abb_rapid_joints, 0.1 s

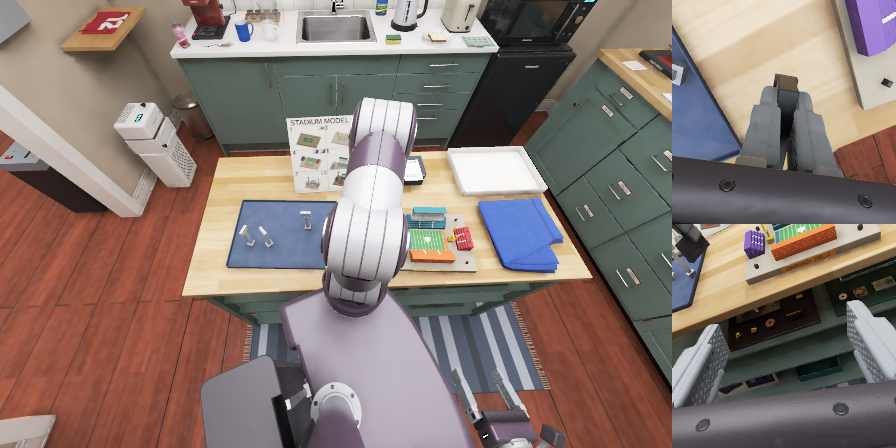R joints 31 53 23 139 -86 -63 153, 252 -88 193, 29 87 -39, 90 -38 -20, 94. L joints 56 -5 73 105 100 4 57, 201 377 134, 14 10 -99, 55 -83 0, 13. Torso joints 838. Base. Head 67 60. Camera -49 44 862, 20 47 -86, 92 -38 0
T_ROB_R: MoveAbsJ [31.1,53.4,23.3,138.8,-85.7,-63.4,153.3], vmax, fine, tool0;
T_ROB_R: g_MoveTo 94.0;
T_ROB_L: MoveAbsJ [56.1,-5.5,72.8,105.0,100.5,3.6,57.4], vmax, fine, tool0;
T_ROB_L: g_MoveTo 12.8;
Set_torso [838.2];
Set_base [0.0,0.0,0.0];
Set_head [67.4,59.9];

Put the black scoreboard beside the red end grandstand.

T_ROB_R: MoveAbsJ [31.3,53.4,23.7,139.0,-85.6,-63.3,152.5], vmax, fine, tool0;
T_ROB_L: MoveAbsJ [56.8,-5.6,72.8,105.1,100.1,3.8,57.1], vmax, fine, tool0;
T_ROB_L: g_MoveTo 0.0;
Set_base [47.8,-17.4,0.1];
Set_head [67.3,59.9];
